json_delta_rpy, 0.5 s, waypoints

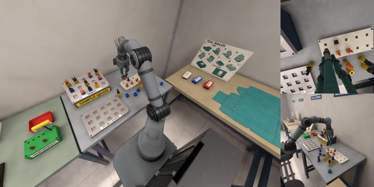R 611 -193 115, 16 0 -99, 50 -86 8, 26. Base. Camera 1 119 653, 51 -42 -75, -64 -77 0

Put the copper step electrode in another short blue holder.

{"arm": {"position": {"x": -121.8, "y": -2.1, "z": 2.5}, "rotation": {"roll": 0.2, "pitch": 0.7, "yaw": -1.9}, "grip": 0.13}, "base": {"forward": 0.1, "left": 0.0, "turn_left": 0.0}}
